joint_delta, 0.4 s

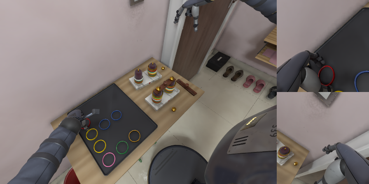R joints 61 69 -43 110 -114 82 -147, 540 -360 323, 0 0 -100, 100 0 0, 96, tips 15 -12 123, 24 105 124, 6 106 125, -10 40 66, -22 39 60. L joints 70 52 -103 87 40 -34 61, 597 295 22, 1 0 -100, -100 9 -1, 64, tips 15 -7 125, 24 -86 126, 6 -87 126, -10 -40 66, -21 -39 60. Torso joints 751. Base. Camera 209 222 645, 45 -35 -82, -65 -76 -3

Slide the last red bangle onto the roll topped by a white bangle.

R500499500499499501500500t500500500i500500500m499500500r500500500l501500500 L492496502491494506503498t500497500i500503500m500504500r500500500l500499499 B500500500
